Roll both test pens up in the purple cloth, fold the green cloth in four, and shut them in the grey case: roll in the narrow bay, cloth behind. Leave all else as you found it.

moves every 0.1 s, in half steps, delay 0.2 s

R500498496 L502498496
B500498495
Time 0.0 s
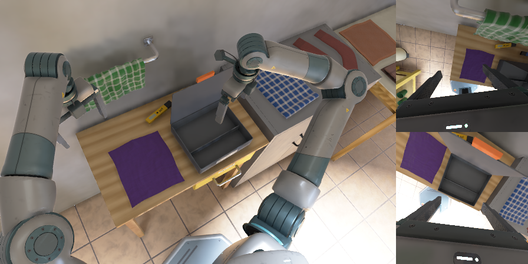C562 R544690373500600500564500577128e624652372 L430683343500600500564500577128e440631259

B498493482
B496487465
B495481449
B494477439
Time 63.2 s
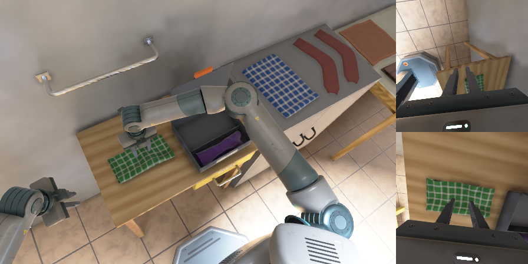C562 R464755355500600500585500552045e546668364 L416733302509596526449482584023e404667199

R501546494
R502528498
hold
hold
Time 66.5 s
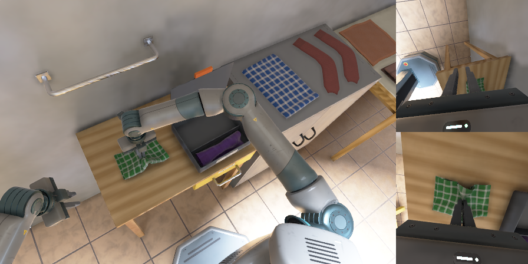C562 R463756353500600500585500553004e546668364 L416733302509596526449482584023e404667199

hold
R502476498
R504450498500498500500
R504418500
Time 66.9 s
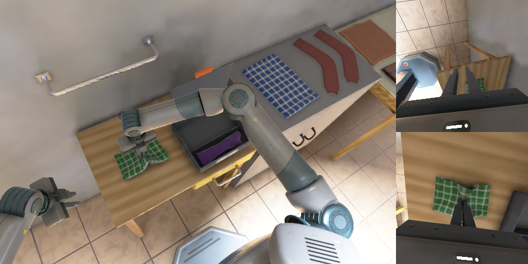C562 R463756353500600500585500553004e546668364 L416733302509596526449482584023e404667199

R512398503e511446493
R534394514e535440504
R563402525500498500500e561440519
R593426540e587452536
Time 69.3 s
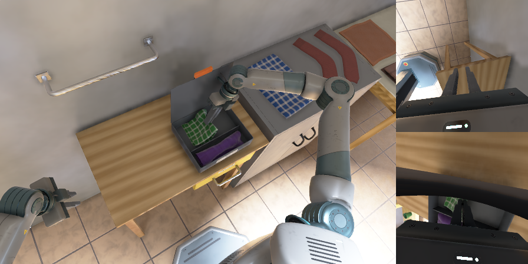C562 R533753394466591477576541550004e637680384 L416733302509596526449482584023e404667199

R554532534495500509500
R550524530495500507500
R545516527497500506500
R532510516
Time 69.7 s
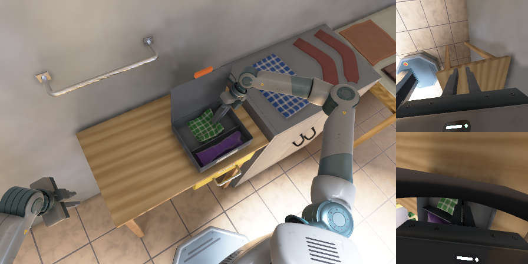C562 R542759400461588474574547548004e645686382 L416733302509596526449482584023e404667199

hold
hold
hold
hold
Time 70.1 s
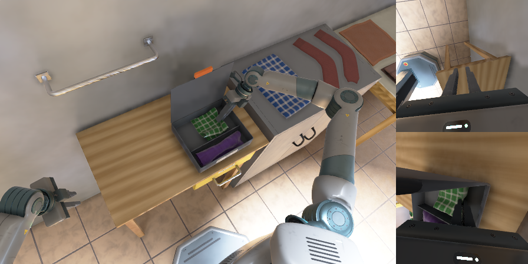C562 R546761402459587473573549548004e648687381 L416733302509596526449482584023e404667199

hold
hold
R498498498
hold
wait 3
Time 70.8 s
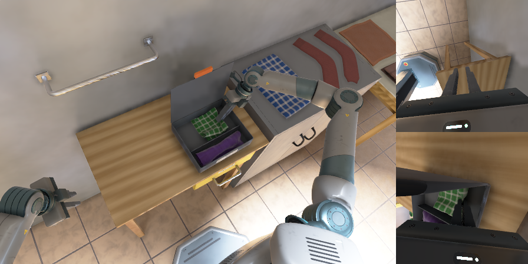C562 R545761402459587473573549548004e647687381 L416733302509596526449482584023e404667199

R502498500500500500522
hold
hold
hold
R506488501
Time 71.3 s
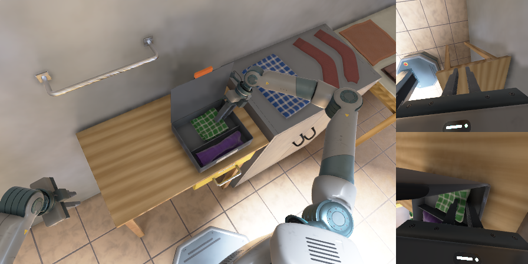C562 R545761402459587473573549548026e647687381 L416733302509596526449482584023e404667199

R513470507
R519448504506500497500e511472495
R517428494513502492500e513452492
R505418471528504483500
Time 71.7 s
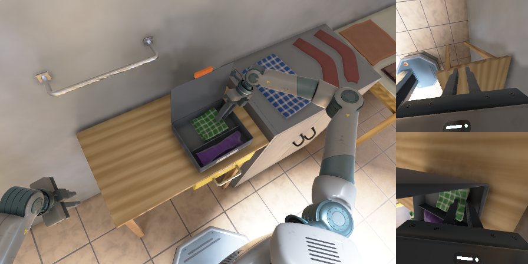C562 R547757403460588474573548548026e649686380 L416733302509596526449482584023e404667199

R488414447543506473500
R476414428553506468500
R471416423554506466500
R474426433549506470500
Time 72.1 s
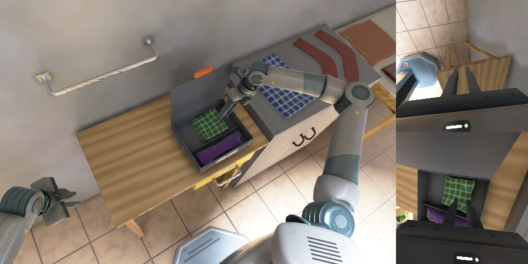C562 R546744396471595493579528554026e648673379 L416733302509596525449482584023e404667199

R480442448538506478500
R490462465524504485500
R498480480513502492500
hold
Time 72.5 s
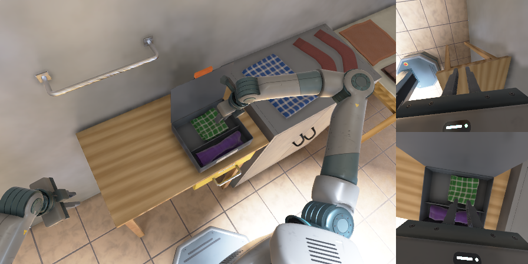C562 R542734387485597518583503555026e637660380 L416733302509596526449483584023e404667199

hold
R502498500
hold
R500494500500500500540
R494478503500500500540e492484497
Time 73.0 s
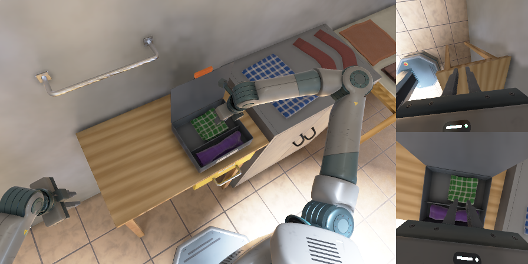C562 R542733386486597520584500555026e635659380 L416733302509596526449482584023e404667199

R489456507500500500540
R480422516502500502540
R471394524502500502538
R465376528504500502500e468446488
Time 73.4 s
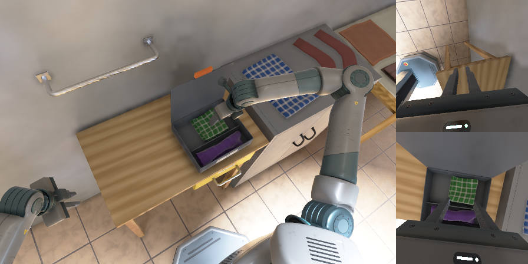C562 R541729387487597520584500555089e634655379 L416733302509596526449482584023e404667199

R463368528e464440484
R463366530504500502500e460440483
R463364530504500504500e458442481
R463366530e456444481
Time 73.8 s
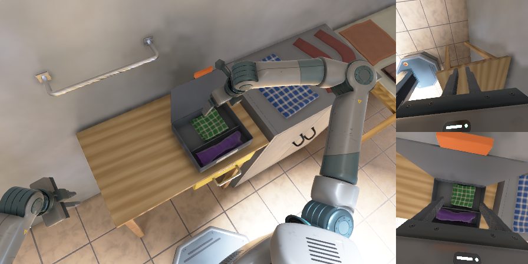C562 R535709391486597522584500555112e629646377 L416733302509596526449482584023e404667199

R465372528e452448481
R471390524502500502500e456456483
R478414519504500502500
R487448512
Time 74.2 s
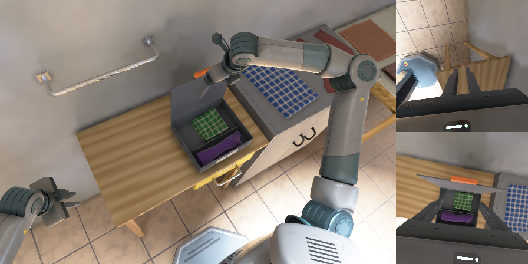C562 R528687397484596523584500555112e622637374 L416733302509596526449482584023e404667199

hold
hold
R504496500
hold
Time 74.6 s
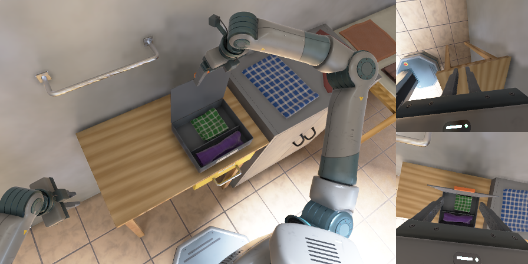C562 R526679399484596524584500555112e619634372 L416733302509596526449482584023e404667199

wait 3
R504500500
hold
hold
R496506517500500500477
R486514532
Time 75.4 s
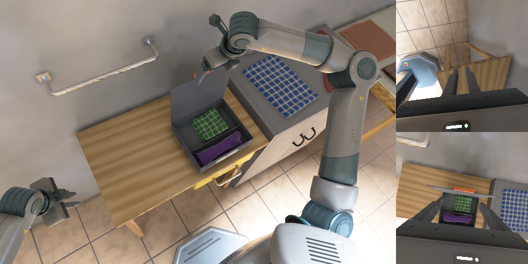C562 R526679399484596525584500555112e619634372 L416733302509596526449482584023e404667199

R475526547500502502500
R472536554
R479542545
R487540530
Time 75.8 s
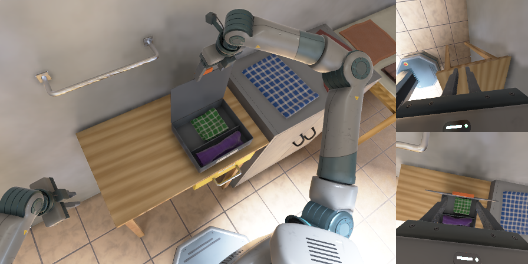C562 R522683405484596524584500554089e615637374 L416733302509596526449482584023e404667199

R495528513
R498514504
hold
hold
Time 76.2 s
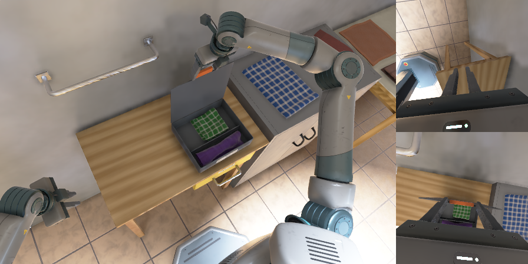C562 R520688409483595525584501554089e614640376 L416733302509596526449482584023e404667199

hold
hold
R504498500500500500496
hold
R504498498500500500496
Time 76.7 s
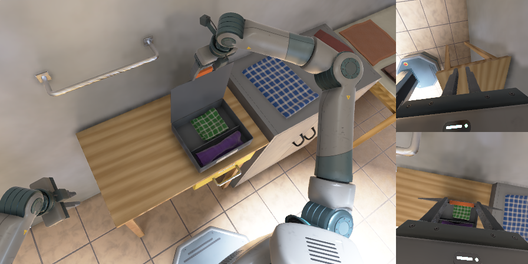C562 R520688409483595525584500554086e614640376 L416733302509596526449482584023e404667199

hold
R504498498500500500496
hold
R504498500500500500496
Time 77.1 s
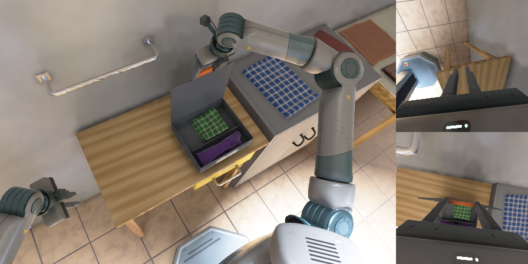C562 R520688409484595525584500554078e614640376 L416733302509596526449482584023e404667199

hold
R502498500500500500496
hold
R509500491
R519500474498500500500e514494496
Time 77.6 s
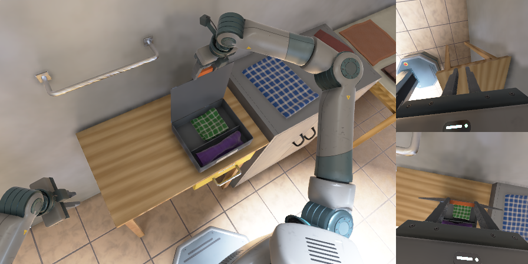C562 R520688409484596525584500554074e613640376 L416733302509596526449482584023e404667199

R534504450496500498500
R552510424494500497500
R564518406489500495500
R569530397489498493500e558502493
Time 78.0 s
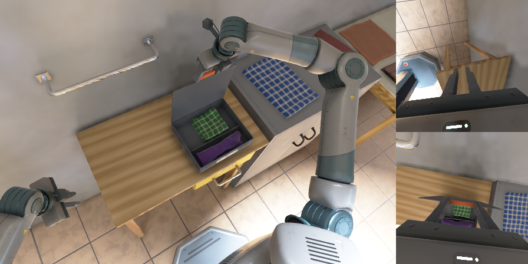C562 R524689403484596525584500554074e618639375 L416733302509596526449482584023e404667199

R570540395487498493500
R569550397487498493500
R565560402487500493500
R562570406489500495500e542522501
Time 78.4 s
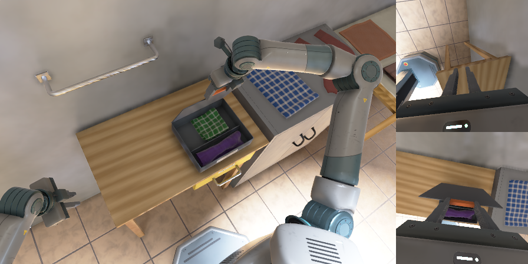C562 R535694386487597520584500554074e628639374 L416733301509596526449482584023e404667199

R560580411489500493500e537526504
R557588415489500493500e531530506
R552594424489500493500e523536511
R546600430489500495500e516540514
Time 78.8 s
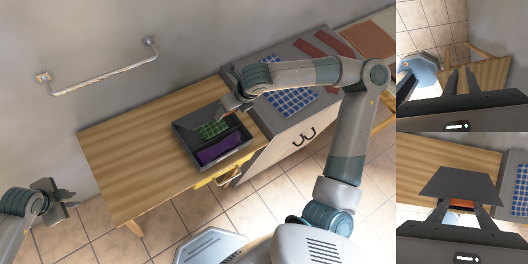C562 R545706371490598516584500554074e635643374 L416733301509596526449482584023e404667199

R541606439489500495500e510544517
R536612446489500495500e502548520
R531612454489500495500e496552521
R526610461491500495500
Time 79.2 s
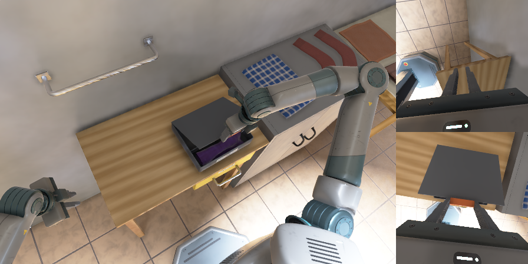C562 R551723361493599511584500554074e638649376 L416733302509596526449482584023e404667199

R521600469492500497500
R516586478
R511566487494498499500
R507550489496500498500
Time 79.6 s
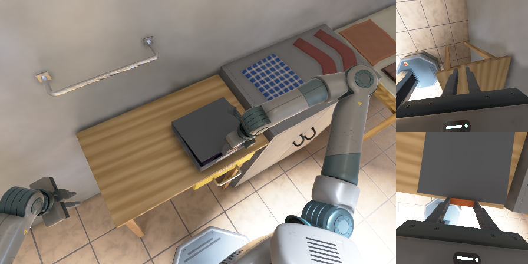C562 R555741356495600508584500554074e637658380 L416733302509596526449482584023e404667199

R503532494
R504518496
hold
R502502498
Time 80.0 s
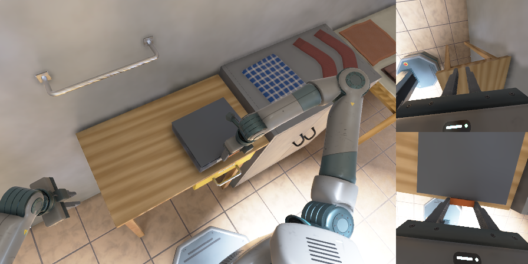C562 R555747355496600507584500554074e635662381 L416733302509596526449482584023e404667199

hold
hold
R502500498498500500510
R502500498498500500509
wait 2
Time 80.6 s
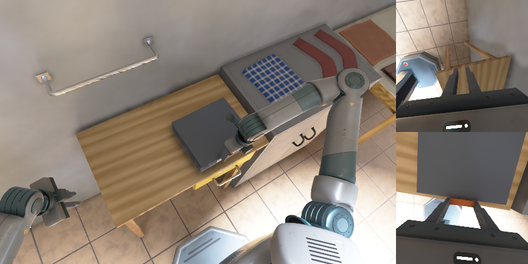C562 R555748355496600506584500554084e636663381 L416733302509596526449482584023e404667199

R502490500498500498500e496490498
R500476502491500495500e496484496
R492470515489500493500e490482497
R480472533489500493500
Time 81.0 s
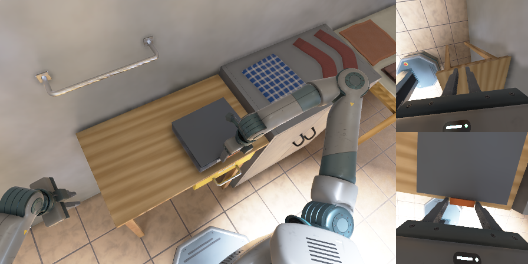C562 R555747355496600505584501554083e635662381 L416733302509596526449482584023e404667199

R475488541
R475508541
R483524528
R492528515
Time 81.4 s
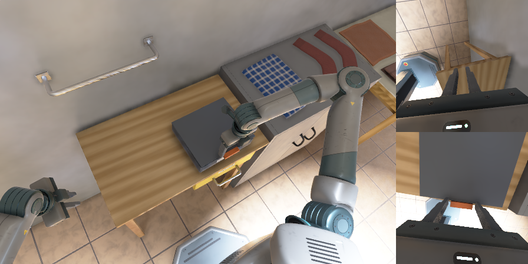C562 R552744360500600500584500554083e633661381 L416733302509596526449482584023e404667199

R499528506
R500526502
R500528502
R500530502
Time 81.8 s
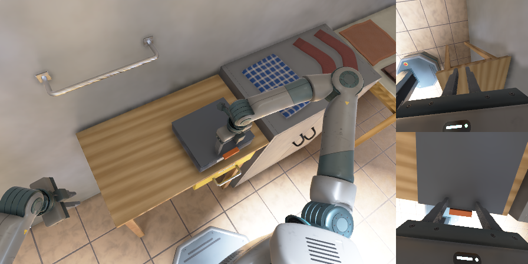C562 R550748362500600500584500554083e631663382 L416732301509596526449482584023e404667199

R502524502
R502500498500500500500
hold
hold
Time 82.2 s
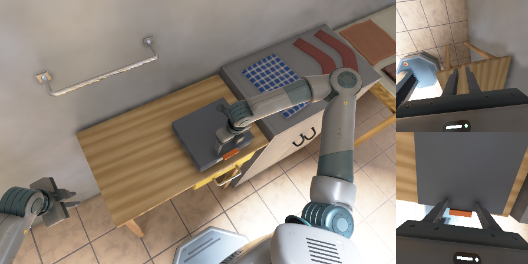C562 R550749363500600500584500554083e631664383 L416733302509596526449482584023e404667199

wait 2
R504484500
R504466500
R504444498
R503426494
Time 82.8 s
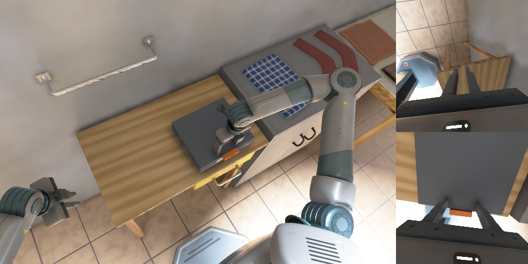C562 R550748363500600500584500554083e631663382 L416733302509596526449482584023e404667199

R509412487504500504500e516454482
R514404480509500507500e528448477
R521400471515500508500e533442472
R524402465515500510500e533444468
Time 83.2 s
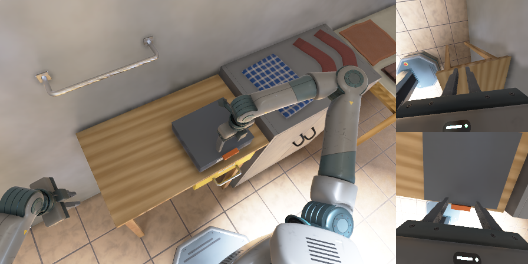C562 R551736362499600501584500554083e634656380 L416733302509596526449482584023e404667199

R521418469515498508500
R517438476511498507500
R510462485
R507482493502500502500
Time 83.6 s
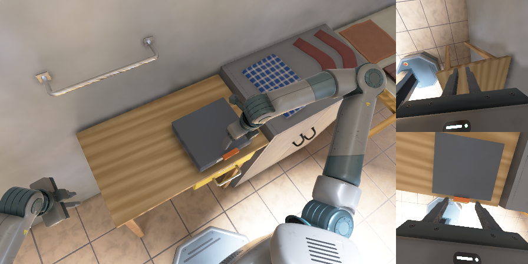C562 R554721357493599510584500554083e640648375 L416733301509596526449482584023e404667199

hold
hold
R502498498
hold
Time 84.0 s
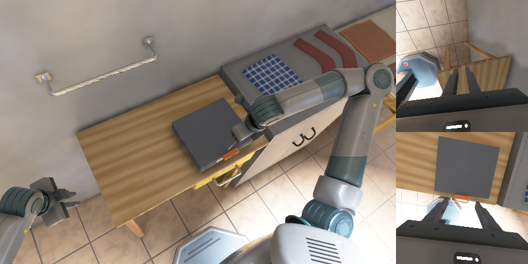C562 R555718356492599511584500554083e641647374 L416733302509596526449482584023e404667199

hold
hold
R500498498
hold
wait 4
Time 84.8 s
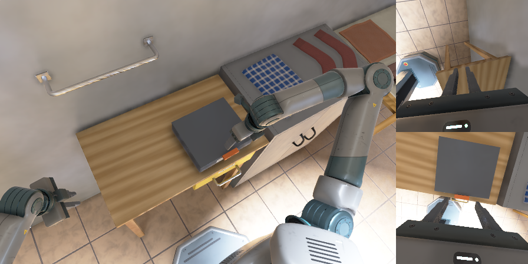C562 R554718355492599511584500554083e640647374 L416733302509596526449482584023e404667199

hold
hold
hold
hold
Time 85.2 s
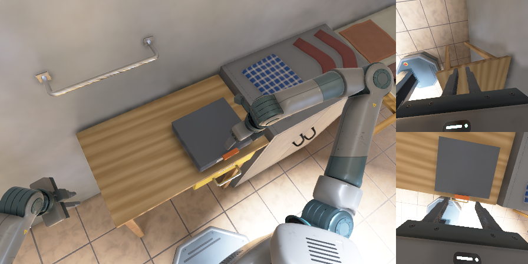C562 R554718355492599511584500554083e640647374 L416733302509596526449482584023e404667199

hold
hold
hold
hold
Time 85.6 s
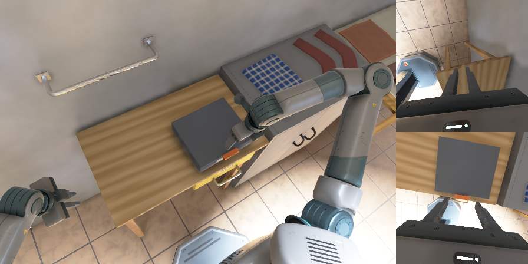C562 R554718355492599511584500554083e640647374 L416733302509596526449482584023e404667199

done
